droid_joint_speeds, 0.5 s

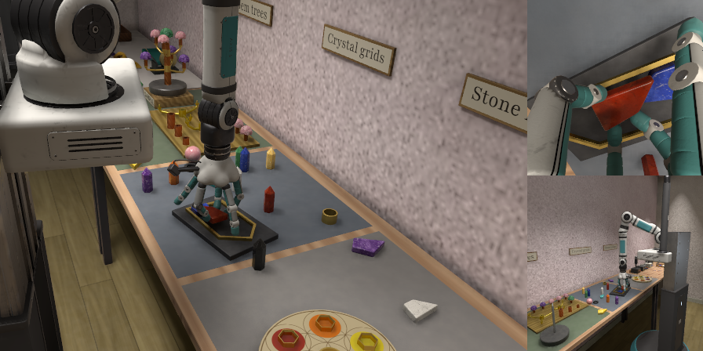R joints -37 54 127 2 0 1, 333 207 855, -1 -1 -100, 83 55 -1, 39, tips 0 -28 146, 97 -32 142, 15 21 146, -17 22 146, -89 -29 145. Torso joints 867. Base. Camera 104 -775 1480, 29 84 -46, 95 -30 6

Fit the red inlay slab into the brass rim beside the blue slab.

[0.00, 0.06, -0.04, -0.05, -0.02, 0.05, 0.85, 0.000, 0.000, 0.000, 0.000, 0.000, 0.000, 0.000, 0.000, 0.000, 0.000, 0.000, 0.000, 0.000, 0.000, 0.000, 0.000, 0.000, 0.000, 0.000]
